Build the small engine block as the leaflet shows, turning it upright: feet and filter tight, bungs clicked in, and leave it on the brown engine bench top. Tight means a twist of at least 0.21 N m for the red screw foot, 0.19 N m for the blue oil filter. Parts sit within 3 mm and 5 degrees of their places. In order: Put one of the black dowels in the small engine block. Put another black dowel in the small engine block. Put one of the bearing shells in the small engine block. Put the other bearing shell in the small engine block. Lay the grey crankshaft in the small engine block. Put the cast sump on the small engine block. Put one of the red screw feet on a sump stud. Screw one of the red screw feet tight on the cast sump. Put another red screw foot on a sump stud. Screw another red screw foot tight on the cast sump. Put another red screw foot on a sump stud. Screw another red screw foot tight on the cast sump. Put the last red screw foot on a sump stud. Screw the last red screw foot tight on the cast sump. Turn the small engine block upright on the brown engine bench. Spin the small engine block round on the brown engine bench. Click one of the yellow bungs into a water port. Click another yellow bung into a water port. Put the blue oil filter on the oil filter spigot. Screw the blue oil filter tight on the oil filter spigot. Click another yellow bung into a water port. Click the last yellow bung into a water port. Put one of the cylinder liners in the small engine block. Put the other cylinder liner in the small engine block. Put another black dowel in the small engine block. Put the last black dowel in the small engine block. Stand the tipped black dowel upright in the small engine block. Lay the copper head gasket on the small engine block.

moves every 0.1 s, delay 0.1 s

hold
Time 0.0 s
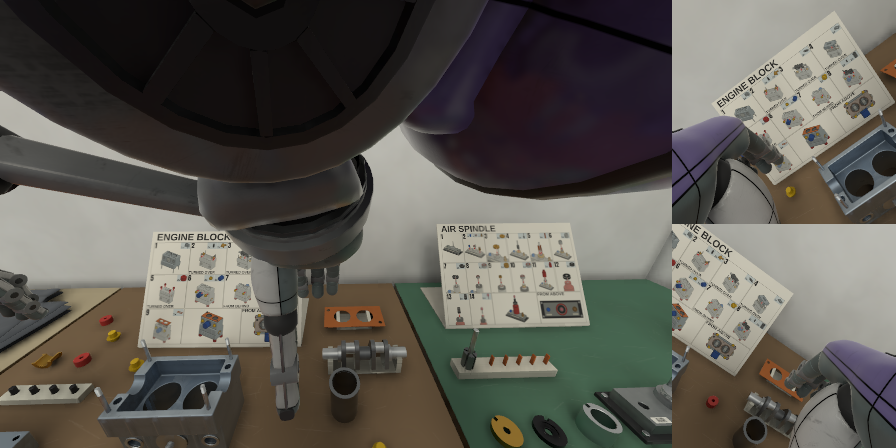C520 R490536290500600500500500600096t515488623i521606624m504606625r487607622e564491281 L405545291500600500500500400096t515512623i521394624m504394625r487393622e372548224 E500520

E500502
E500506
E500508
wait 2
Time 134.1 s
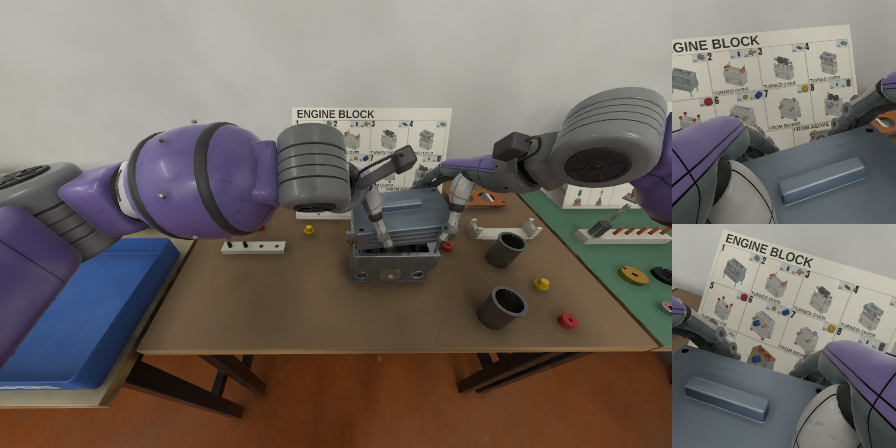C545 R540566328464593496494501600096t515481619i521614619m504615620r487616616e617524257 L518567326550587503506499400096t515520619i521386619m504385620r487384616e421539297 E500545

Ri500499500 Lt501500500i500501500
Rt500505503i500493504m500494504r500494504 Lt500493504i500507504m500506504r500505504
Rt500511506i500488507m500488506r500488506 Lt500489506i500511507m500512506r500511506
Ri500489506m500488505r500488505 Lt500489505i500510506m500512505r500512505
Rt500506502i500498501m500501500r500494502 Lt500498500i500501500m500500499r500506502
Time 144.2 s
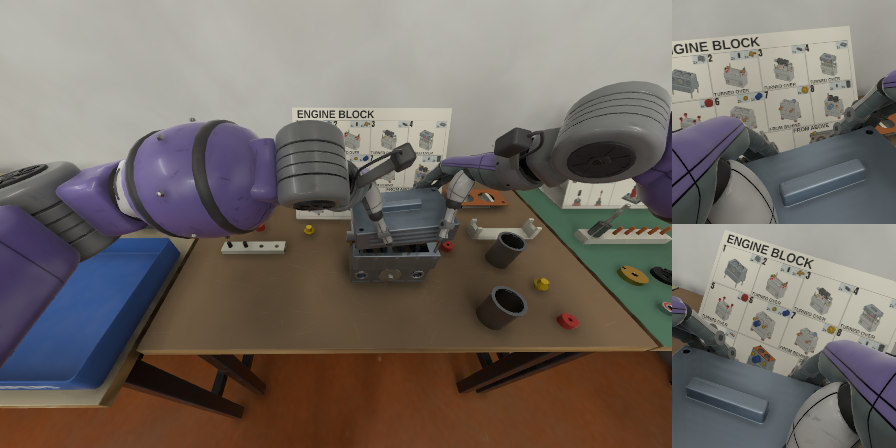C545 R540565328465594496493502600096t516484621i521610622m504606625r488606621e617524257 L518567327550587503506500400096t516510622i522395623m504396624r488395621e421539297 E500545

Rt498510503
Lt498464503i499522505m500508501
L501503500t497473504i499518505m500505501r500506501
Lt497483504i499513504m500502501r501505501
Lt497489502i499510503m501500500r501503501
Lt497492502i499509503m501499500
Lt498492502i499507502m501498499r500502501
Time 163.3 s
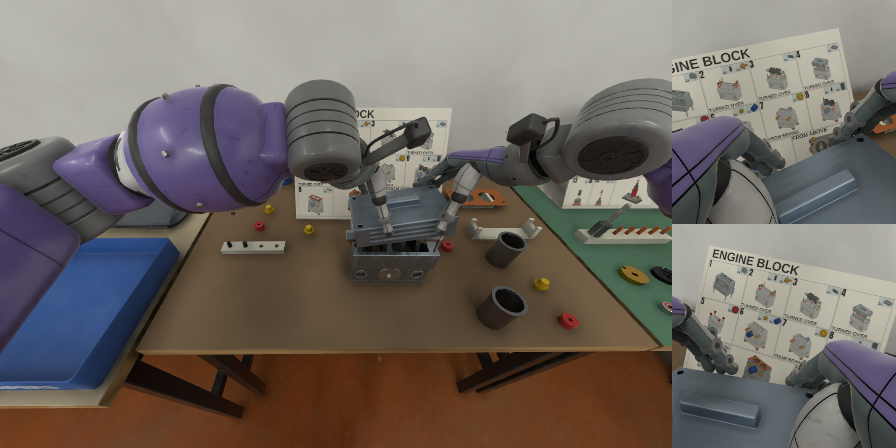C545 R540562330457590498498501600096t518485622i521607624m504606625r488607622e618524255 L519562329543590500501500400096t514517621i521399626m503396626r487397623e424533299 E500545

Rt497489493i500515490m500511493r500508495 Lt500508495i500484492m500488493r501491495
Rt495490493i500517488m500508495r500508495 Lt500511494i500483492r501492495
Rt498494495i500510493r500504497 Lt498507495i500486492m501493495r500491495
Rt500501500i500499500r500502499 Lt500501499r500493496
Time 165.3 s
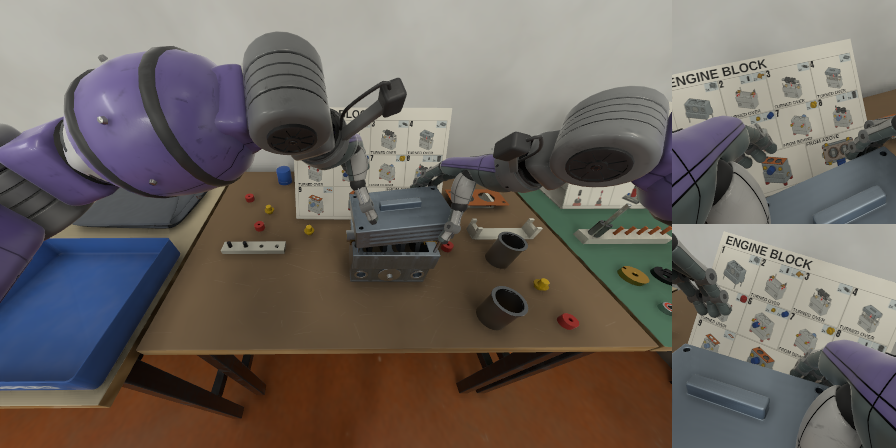C545 R540565328465594497493500600096t516478617i521616618m504617619r488617616e617523257 L512554330543590500501500400096t515525616i521382617m504382618r487381614e418529296 E500545

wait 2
Lt500499500i500501501m500501500
Lt500497502i498504503m500517503r500509503
Lt500493504i496508505m500553492r500543502
Lt501490506i495510506m501567469r501572477
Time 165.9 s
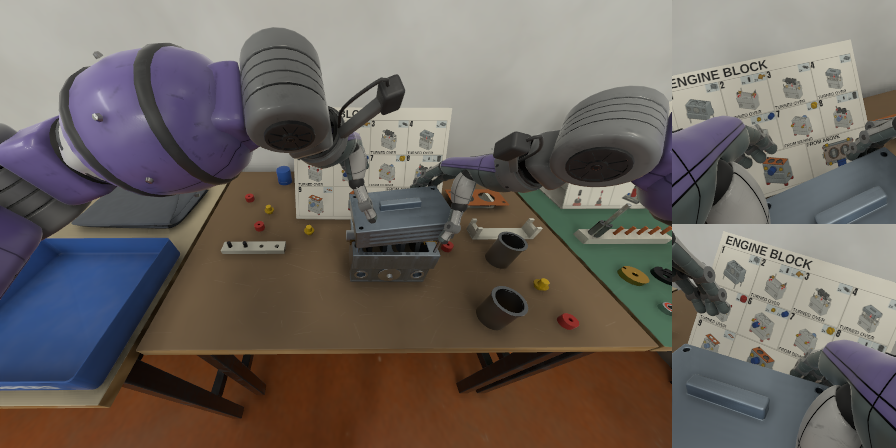C545 R540565328465594497493500600096t516478617i521616618m504617619r488617616e617523257 L511554330543590500501500400096t515524616i521383618m504386619r488383615e418529296 E500545

Lt500490505i496509504m502553456r502564456
Lt500494503m502524469r502536455
Lm501506487r501509475
Lm500502494
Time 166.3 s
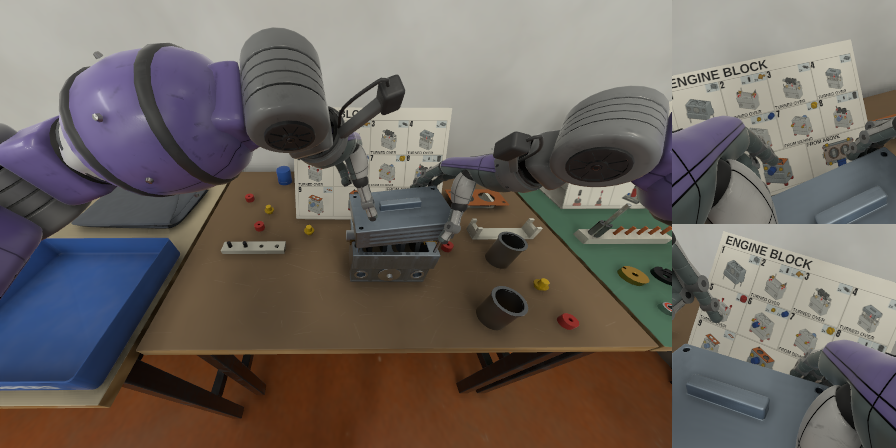C545 R540565328465594497493500600096t516478617i521616618m504617619r488617616e617523257 L511554330543590500501500400074t515513623i515394623m506455581r489458579e418530296 E500545

Lr500500494
hold
hold
hold
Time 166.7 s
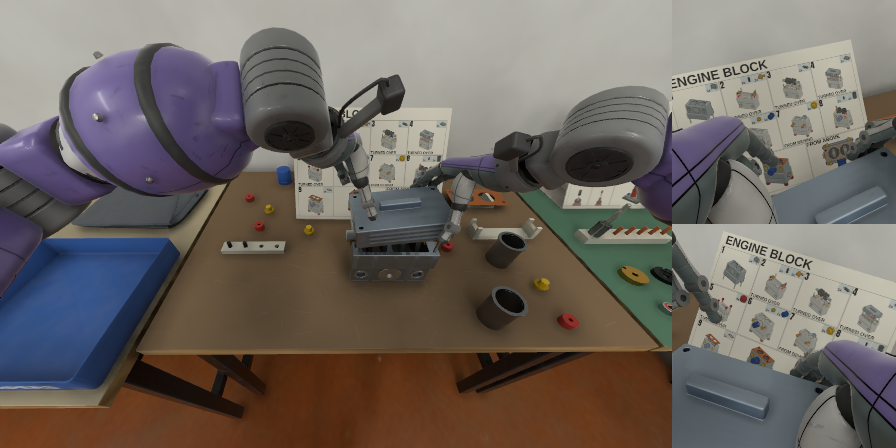C545 R540565328465594497493500600096t516478617i521616618m504617619r488617616e617523257 L511554330543590500501500400072t515513623i515394623m506457575r490460567e418529296 E500545

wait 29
L498500500498499499500t500491502i500511502
L495500500496497498500t500485502i500516502
L490501500493495495500t500484501i500517501e490501495
L486502500489493493500t500488500i500513500
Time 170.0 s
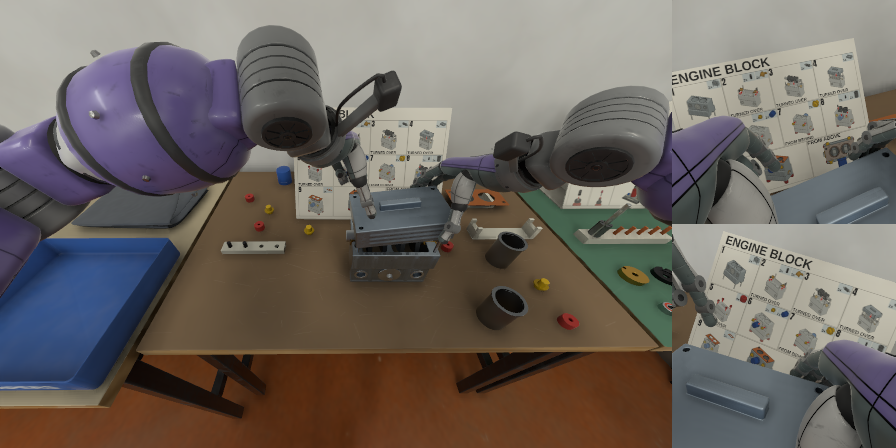C545 R540565328465594497493500600096t516478617i521616618m504617619r488617616e617523257 L510554329544590499503497400060t515505624i515404625m506457575r490460566e417530296 E500545

L484502500487491491500t500490499i500513500
R500500500 L483503500487491491500t500488500i500511500
L483503500487491491500t500489500i500506500
L483503500486491491500t500496500i500504500
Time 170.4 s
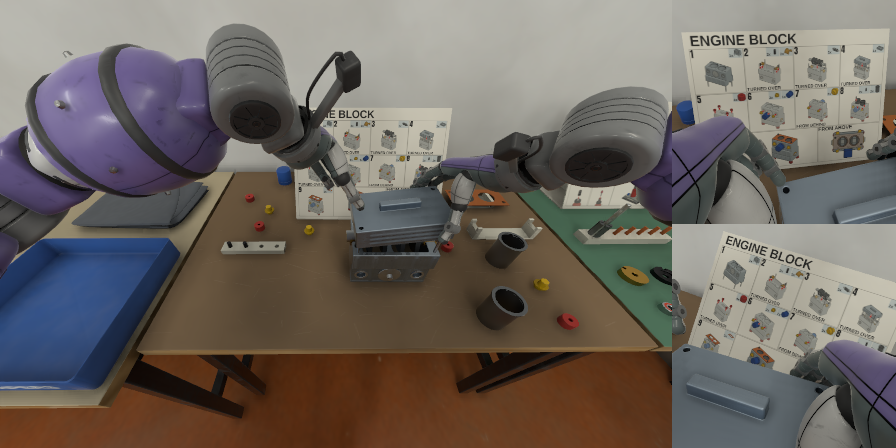C545 R540565328465594497493501600096t516478617i521616618m504617619r488617616e617523257 L505555329555583490513479403036t515490624i515421625m506457575r490460566e410532292 E500545

L483503500486490491500t500498500
L483503499486490491500t500502500i500500501
L485503499487491491500t500494499i500506499m500500499r500500499
L488504499486491490500t500498500i500501500
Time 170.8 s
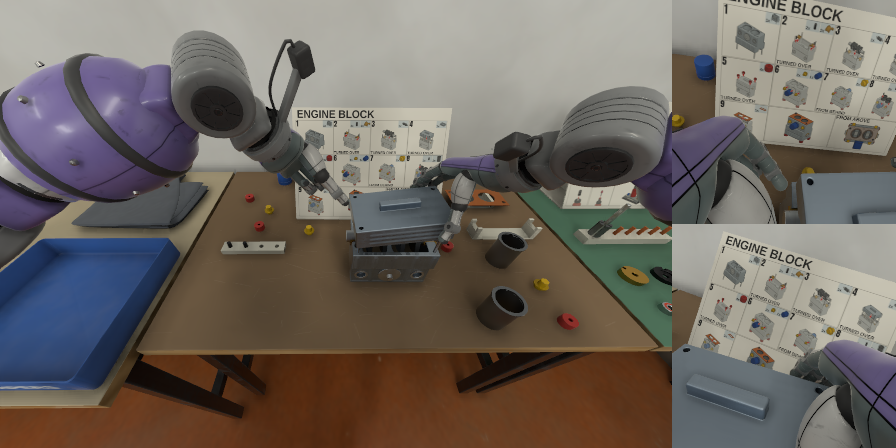C545 R540565328465594497493500600096t516478617i521616618m504617619r488617616e617523257 L498556329568572483522458412029t515485624i515424625m506457575r490460566e404536288 E500545

L490506499486491490500t500495500i500505499
L492506499487491491500t500500501i500498500
L494507499486491491500r500500501e493505493
L496506499486491491500
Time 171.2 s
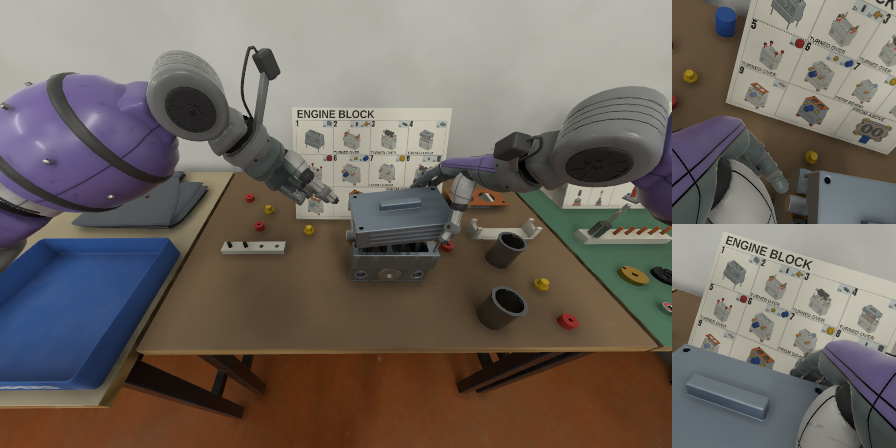C545 R540565328465594497493500600096t516478617i521616618m504617619r488617616e617523257 L494557328579557479526438426024t515481624i515427625m506457574r490460566e400540284 E500545

L497507498486491491500
L498507498487491491500
L500508498487490491500
L501508498487490491500
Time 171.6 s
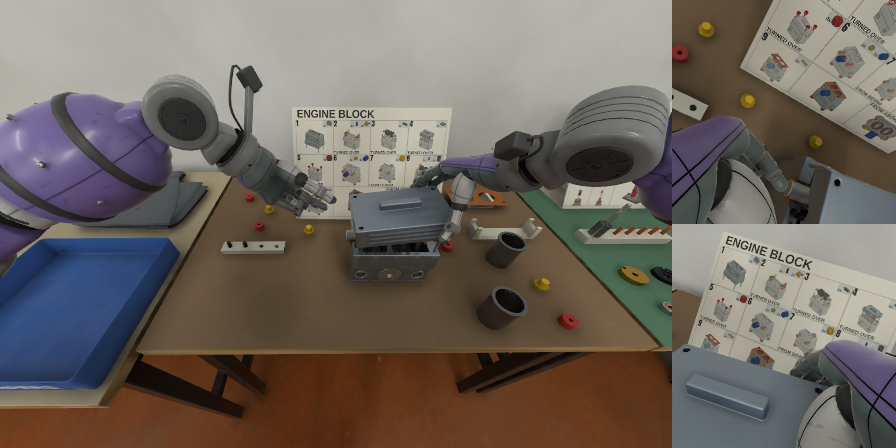C545 R540565328465594497493500600096t516478617i521616618m504617619r488617616e617523257 L493559327589541481525421444026t515482625i515425625m506457574r490460566e397542281 E500545

L502508498486491490500
L502508498486491491500
L502509498487491491500
L503509498487491491500
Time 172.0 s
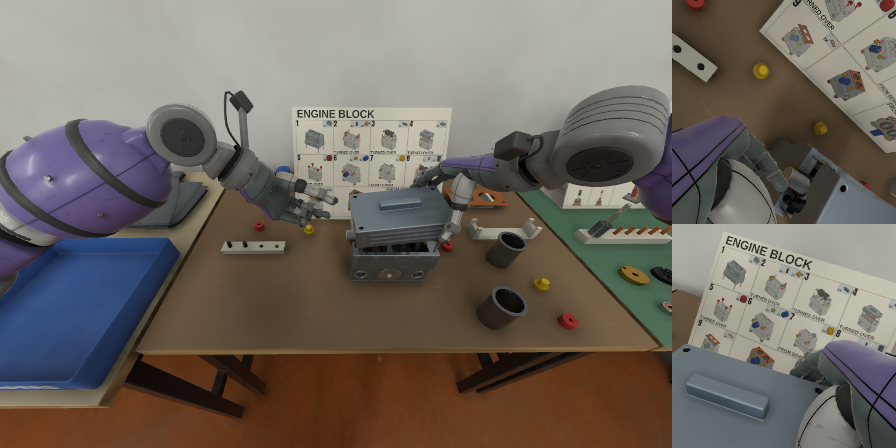C545 R540565328465594497493500600096t516478617i521616618m504617619r488617616e617523257 L494562327596525487520408465026t515482625i515425625m506457574r490460566e396547278 E500545

L503508498487491491500
L503508498486491491500
L503508497487491491500
L503508497488491491500
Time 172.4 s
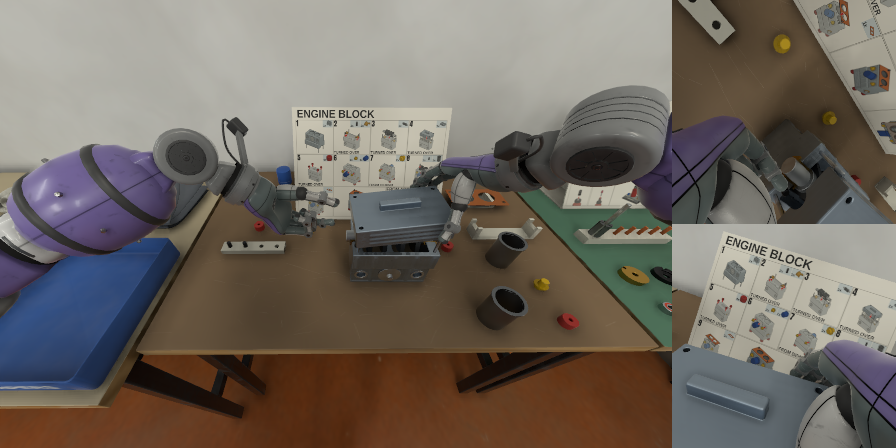C545 R540565328465594497493500600096t516478617i521616618m504617619r488617616e617523257 L495565326599511497510402486026t515482625i515425625m506457574r490460566e395551276 E500545

L502506498491494494500
L501503499494496496500
L501501500
hold
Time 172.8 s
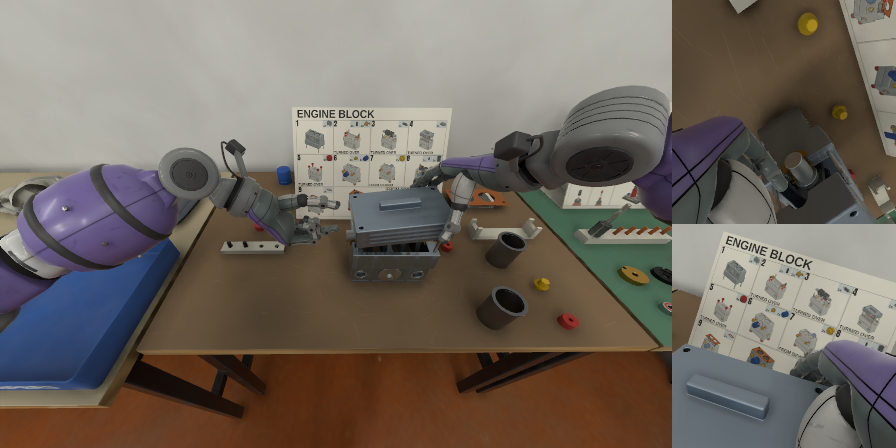C545 R540565328465594497493500600096t516478617i521616618m504617619r488617616e617523257 L496567326600501506501400500026t515482625i515425625m506457574r490460566e394554273 E500545

hold
Rt499503502i500498501m500498501r500496502 L507502500
Rt499507503i500497502m500497501 L513503501e506501507
R500500501t500499500i500499501 L515503501500500499500e508501508
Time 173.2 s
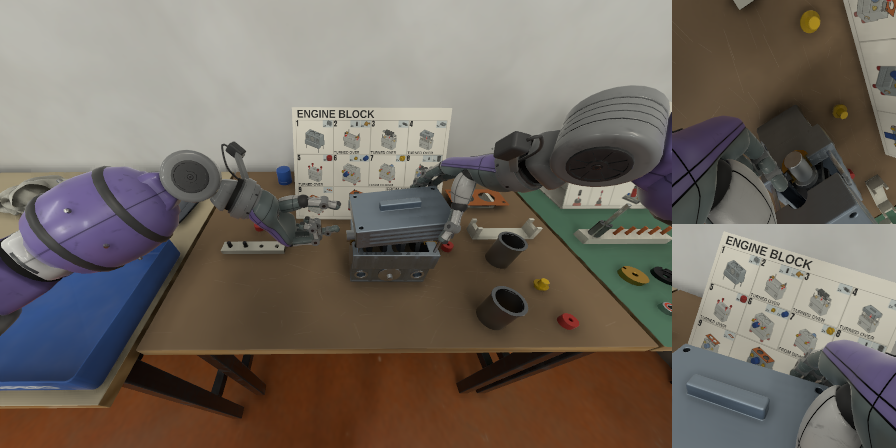C545 R540565328465594497493500600096t515478617i521615618m504617619r488616616e617523257 L497568326600501506501400500026t515482625i515425625m506457574r490460566e395555274 E500545

Rt500503501i500499500 L513502501
Rt500513504i500492502m500495501 L511500501
Rt500501500i500499500m500501500 L511499501
R500501501501501499500t500507502i500496502m500498500 L511499500
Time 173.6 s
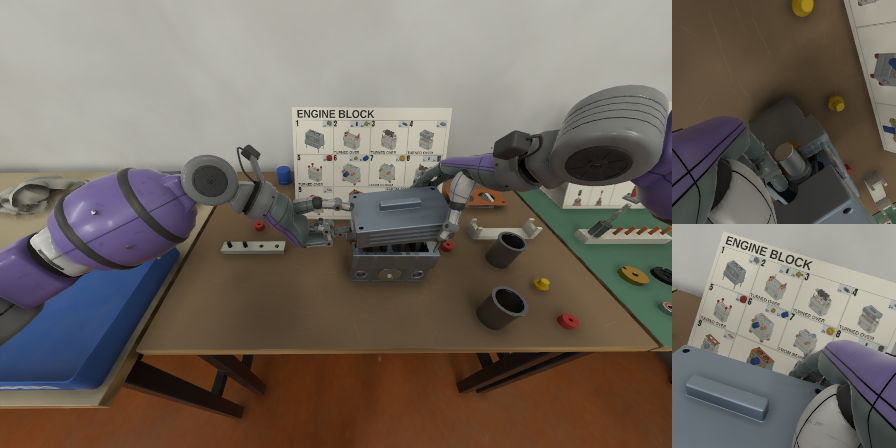C545 R540565328465594497493500600096t515484620i521612620m504613620r488613618e617523257 L503568326600500506500400501026t515482625i515425625m506457574r490460566e398555277 E500545

Rt501514503i500492503m500496501r500496502 L510499500
R499500500500500500500t500518504i500489504m500494502r500501500 L506500500
Rt500514503r500496502
Rt501504501i499496502m500500501r500496502
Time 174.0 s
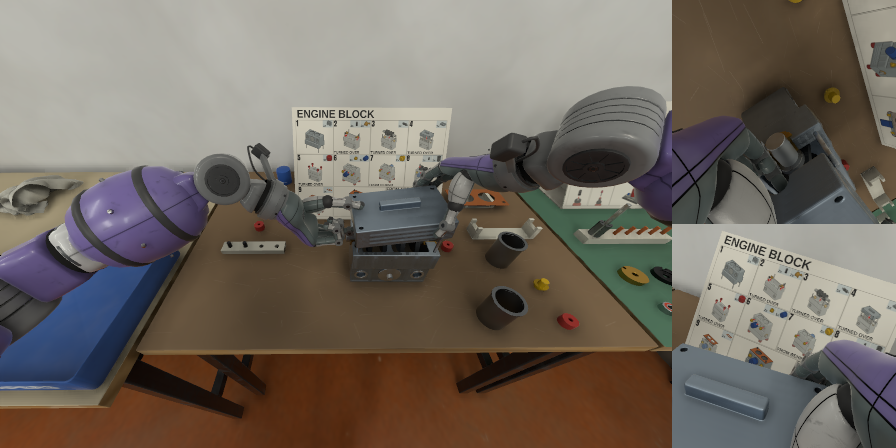C545 R540565329465594498494500600096t514492622i521608621m504608622r488612619e617523257 L507568326600500506500400500026t515482625i515425625m506457574r490460566e400556279 E500545

Rt501496499i500499501m500502500
Rt502494498i500501500m500503499
Rt502499500i500497501m500501500 Lt500495499i500502500
Rt500514503i500491503m500497501 Lt500494499i500508500
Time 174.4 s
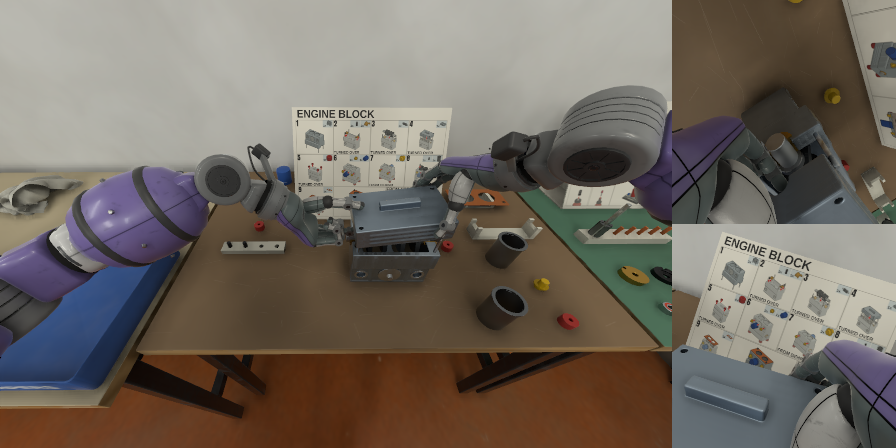C545 R540565329465594498494500600096t515488621i521609622m504610622r488608621e617523257 L507568326600500506500400500026t515482625i515425625m506457574r490460566e400556279 E500545

Rt500530504i499483504m500492502 Lt500494500i500510501
Rt500532502i499481504m500491501 Li500504500
Rt501533502i499479505m500491502r500494502 Lt500502500i500504500
Lt500492498i500507498r500500499
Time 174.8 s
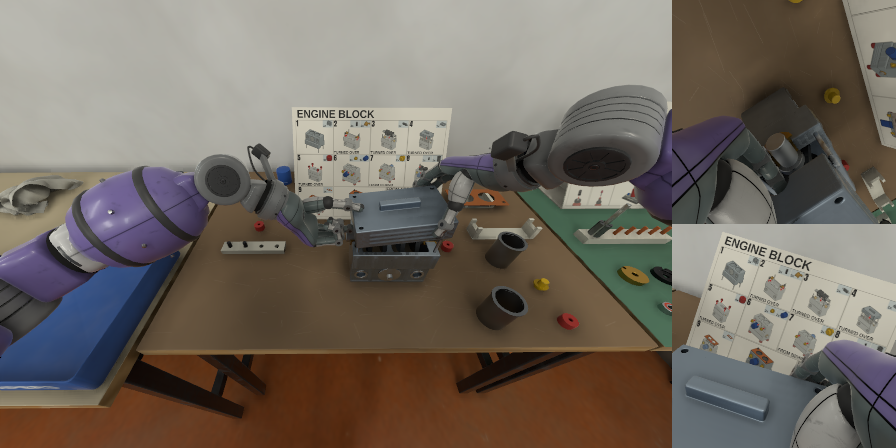C545 R540565329465594498494500600096t515492623i521607622m504607623r487608621e617523257 L507568327600500506500400500017t515477625i516432625m506457574r490460566e400556279 E500545

Lt501482495i502517495m500500497r500500497
Rr501493502 Lt502470490i504527489
Lt502470490m500500497r500500497
Rt500523502i500485504m500495500r500495501 Lm500500497r500500497
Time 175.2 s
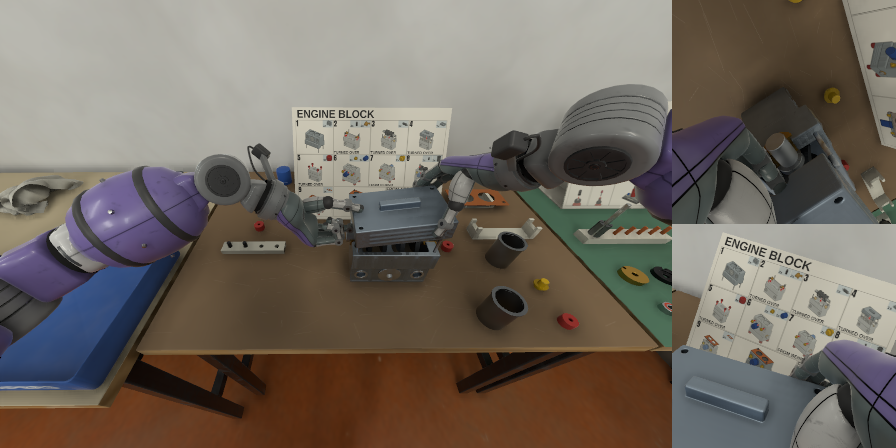C545 R540565329465594498494500600096t516492623i521607622m504606624r487607621e617523257 L507568327600500506500400500013t515475624i515436624m506457571r490460564e400556279 E500545

Rt500513502i500490503m500498500r500496501 L500500500t503472491m500500497
Rt500507501i500493502m500499500r500497501 Lt503475492i504522492m500500497r500500497
Rt500503500i500494502m500499500r501498501 L500500500t502477493i503520493m500500497r500499497
R501501501500501502500t499503500m500499500 L500498500500500502500t502480494i503517494m500500497
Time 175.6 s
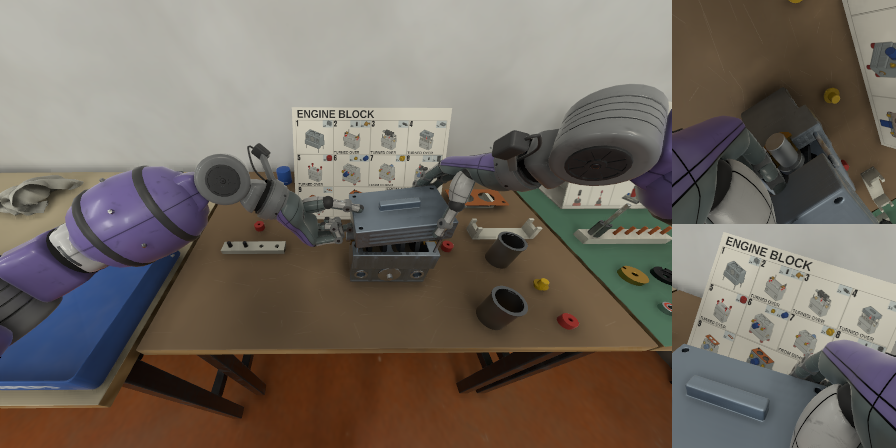C545 R540565328465594497493500600096t516492623i521610622m504608623r487608621e617523257 L507568327600500506500400500013t515475624i516436625m506457567r490460560e400556279 E500545

R501501501500501503500t499502500i499492503r501496501 L501495501500500504500t501482495i502516495m500500497r500499497
R502500501500500504500t499502500i499494502 L501493500500500504500t502484496i503515495
R502500500500500504500t499507501i499492502r500497501 L501492500500500504500t502486497i502515496m500499498r500499498
R502500500500500504500t500521503i499485504m500495501r500495501 L502492500500500504500i502516495
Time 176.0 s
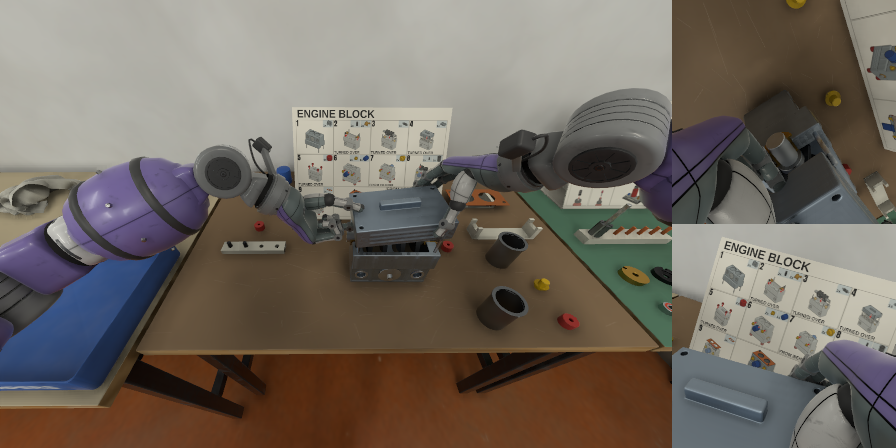C545 R540565329460592498494500600096t516490623i521608622m504607623r488607621e618524255 L507566326600506506506400501012t515472624i516433625m506457564r490459557e401553281 E500545

R502500500499500504500t500533502i499479504m500491501r500493502 L501492501500500504500r500499499
R502500500499500504500t500533502 L501493500500500504500
R502500500500501504500t500534502i499479505m500492502 L502494500500500503500t501489497m500499499r500499499
Rt500534502 L501496500500500502500t502490497i503516495
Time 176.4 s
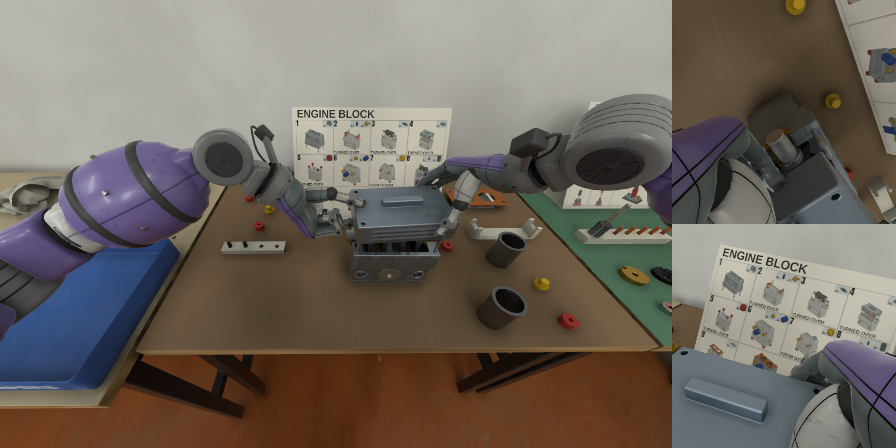C545 R540564329456590497494500600096t516491623i522606623m504606623r488606622e618524254 L507564327599511506511401501013t515472624i515433625m506456563r490458556e402551283 E500545

R501500500499500501500 Li502515496
Rt500529502i498482504m500493500r500495501
R500501500t499519502i498487503m500496500r500496501 Lt502487497i503520494
Rt499509502i498492503m500499500r500497501 Lt501485496i503522493
